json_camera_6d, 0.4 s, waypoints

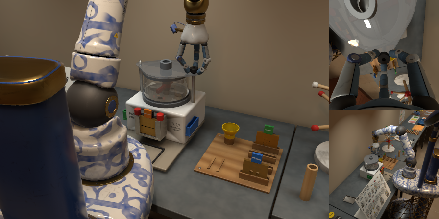R 96 -135 1059, 1 88 48, 96 -14 23, 27, tips 0 -21 147, 17 11 147, -21 11 147. Base. Camera 654, -2 -88 -48
{"arm": {"position": [0.096, -0.135, 1.059], "rotation": [-0.271, -0.459, 0.846, 0.963, -0.138, 0.233], "gripper": 0.027, "thumb": [0.000, -0.021, 0.147], "index": [0.017, 0.011, 0.147], "middle": [-0.021, 0.011, 0.147]}, "base": [0.000, 0.000, 0.000]}

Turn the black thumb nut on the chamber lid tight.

{"arm": {"position": [0.105, -0.162, 1.040], "rotation": [-0.269, -0.459, 0.846, 0.963, -0.138, 0.232], "gripper": 0.044, "thumb": [0.000, -0.032, 0.147], "index": [0.026, 0.015, 0.147], "middle": [-0.027, 0.016, 0.147]}, "base": [0.000, 0.000, 0.000]}
